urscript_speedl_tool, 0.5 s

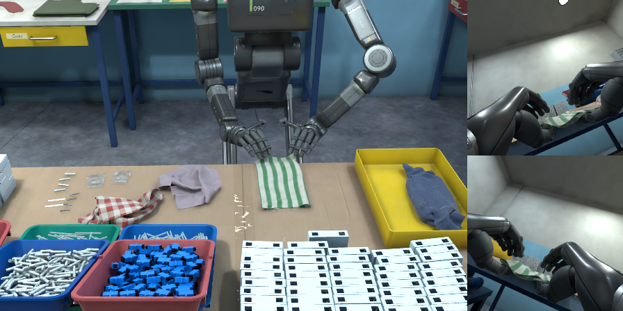R 91 794 1253, 46 38 -80, 1 -91 -42, 27, tips 15 26 124, 21 69 125, 4 69 125, -13 67 122, -28 69 109. L 167 790 1253, -42 37 -83, -1 91 42, 29, tips 15 -25 124, 21 -68 125, 4 -69 125, -12 -67 122, -27 -71 109. Base. Camera 808, -1 53 85, 100 1 0

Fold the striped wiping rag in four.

speedl(in_tool([0.000, -0.012, -0.001, 0.00, 0.00, 0.00]), a=5) # right
rq_move(222) # right
set_thumb([-0.002, 0.011, 0.000]) # right
set_index([0.000, -0.016, 0.000]) # right
set_middle([0.000, -0.015, 0.000]) # right
set_ring([0.000, -0.013, 0.000]) # right
set_little([0.000, -0.014, 0.000]) # right
speedl(in_tool([0.001, 0.011, 0.000, 0.00, 0.00, 0.00]), a=5) # left
rq_move(219) # left
set_thumb([0.000, -0.012, 0.000]) # left
set_index([0.000, 0.016, 0.000]) # left
set_middle([0.000, 0.016, 0.000]) # left
set_ring([0.000, 0.014, 0.000]) # left
set_little([0.000, 0.016, 0.000]) # left
set_base([0.000, 0.000, 0.000])
